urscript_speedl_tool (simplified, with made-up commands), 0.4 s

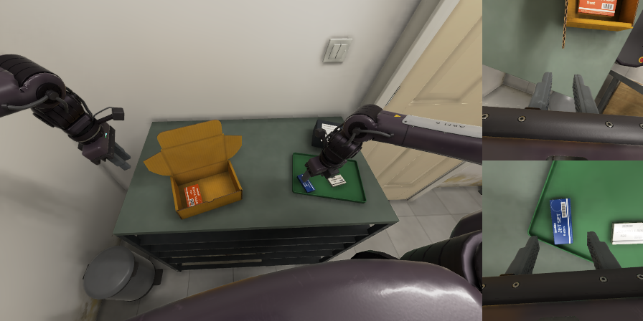R 261 582 381, -6 99 16, 94 0 33, 64. L -349 462 354, 19 98 7, 34 0 -94, 28. Base. Head -16 52. Camera 670, 0 79 61, 100 0 0

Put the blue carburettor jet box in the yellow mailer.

right: speedl(in_tool([0.006, -0.005, 0.075, 0.00, 0.00, 0.02]), a=5)
right: rq_move(134)
left: speedl(in_tool([0.000, 0.000, 0.000, 0.00, 0.00, 0.00]), a=5)
left: rq_move(191)
set_base([0.000, 0.000, 0.000])
set_head([0.00, 0.00])
